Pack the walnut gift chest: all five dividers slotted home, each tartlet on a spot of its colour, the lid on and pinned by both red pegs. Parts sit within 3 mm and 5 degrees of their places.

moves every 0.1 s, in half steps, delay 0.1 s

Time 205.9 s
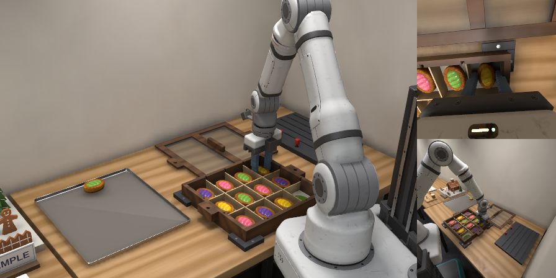C527 R545713609500600501579499561045e557577559

hold
R500498500
R500492500
R500484500
R500476500
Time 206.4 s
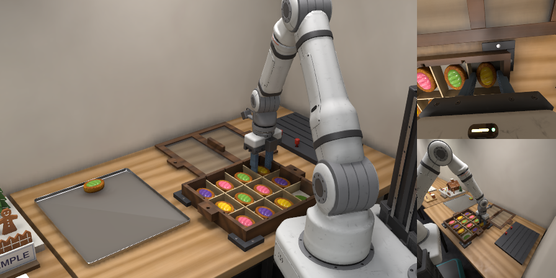C527 R544712609500600501579499561046e557576559

R500470500
R500464500
R496460499500502500500
R473462495500510500500
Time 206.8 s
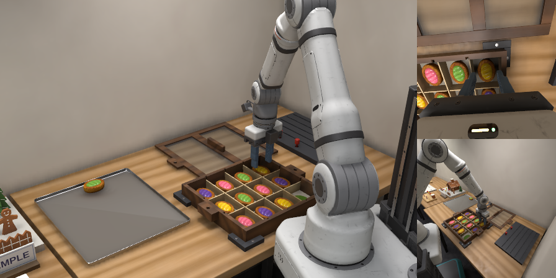C527 R544705609500600501579499561046e558573555

R444470490498520501505
R414480485498530501500
R400488482500534500500
R394492482500536500500
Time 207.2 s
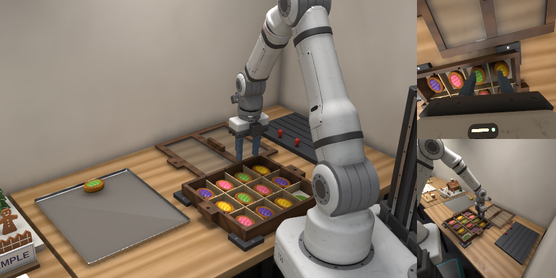C527 R530699607500600501589500546050e554570550

R394496482500536500500
R395498484500536500500
R394500482498538501500
R394502482499538503500
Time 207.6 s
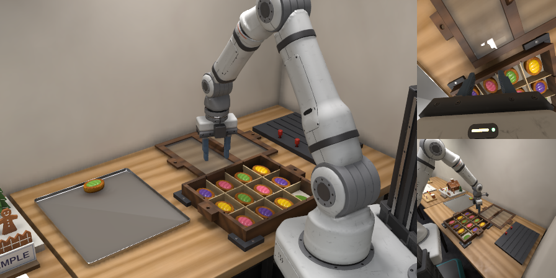C527 R507699604501600501598499521051e542573548

R394502482501536502500
R394502482501536502500
R394504482500538500500
R395504484500538500500
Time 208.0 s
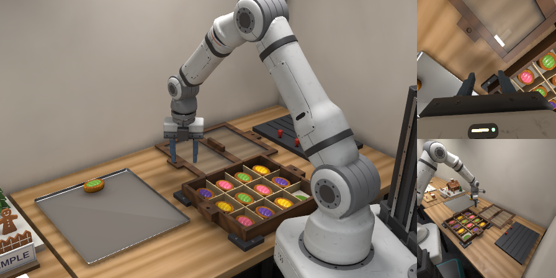C527 R484699600500600501600500493051e531577547

R394506482498536501500
R394506482499536503500
R395508484501536502500
R397508483500536500500
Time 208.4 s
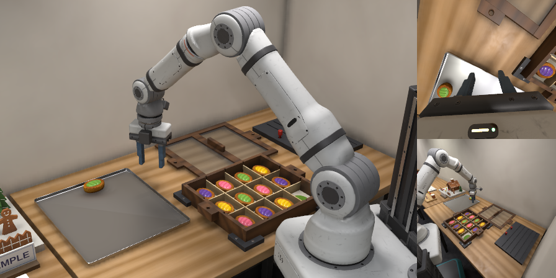C527 R461700596500600500594500465051e518586546

R396510481500536500500
R394510482501538502500
R397512483501538502500
R407514484501536502500
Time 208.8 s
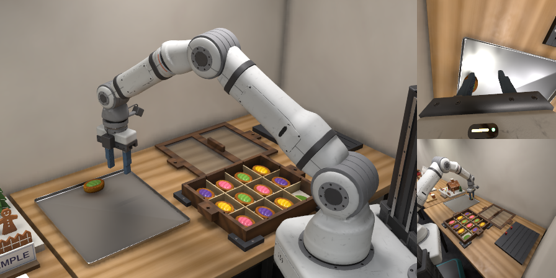C527 R437703593500600500580500441051e505598545

R421516485500534500500
R444512490498528501500
R466510495499520503500
R487504498501512502500
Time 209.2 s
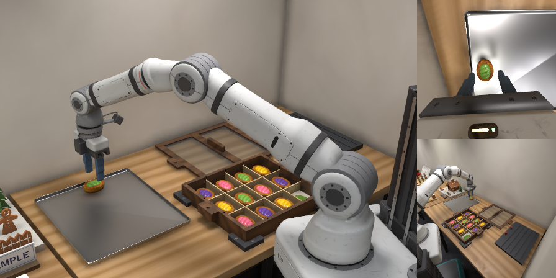C527 R422706590500600499564499424051e496612544

hold
R500500500
hold
R501502502
R503514501
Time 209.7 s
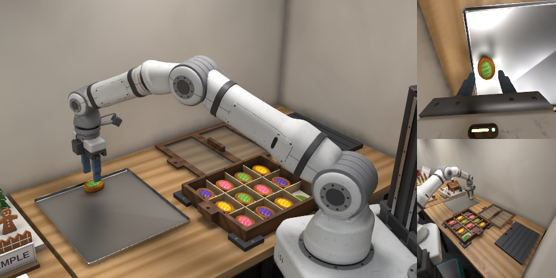C527 R421706590500600500562500421051e495614544

R504526501
R503528501
R501526502500500500497
R500522500
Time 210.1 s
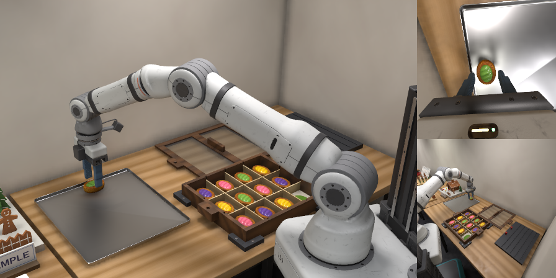C527 R422711590500600500562500421051e494616544

R502518499
R502508499500500500497
hold
R500500500500500500497
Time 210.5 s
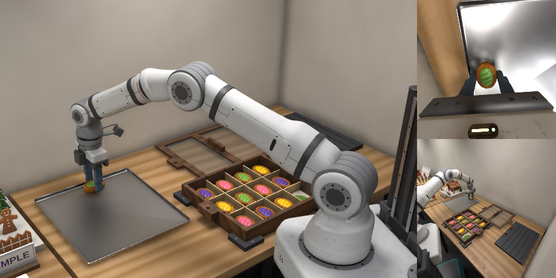C527 R422714590500600500562500421045e494617545

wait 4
R500498500
R500488500
R500476500
R500464500
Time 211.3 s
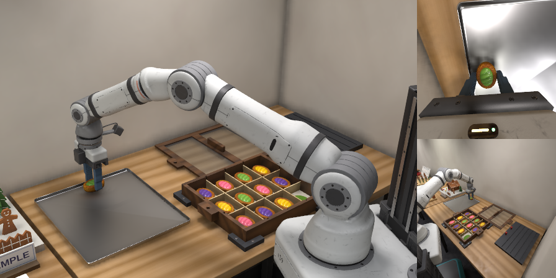C527 R422713590500600500562500421044e494617545

R504456501500498500500
R529454498500490500500
R557456495500482500500
R582464493500476500500
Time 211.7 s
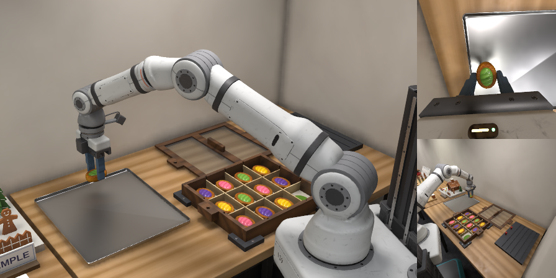C527 R426704590500600500566500425044e497610544

R599474493500472500500
R607484490500470500500
R609486490500470500500
R607490490499468498500
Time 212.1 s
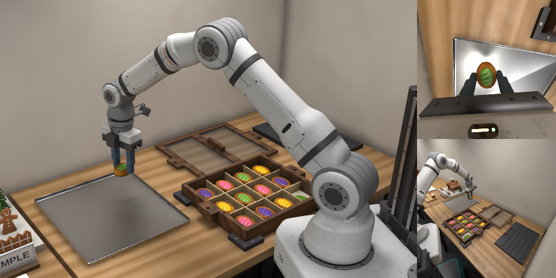C527 R447699588499600500580501440044e509591541

R607492492499468498500
R609494491500470500500
R609494490500470500500
R609494490499468498500
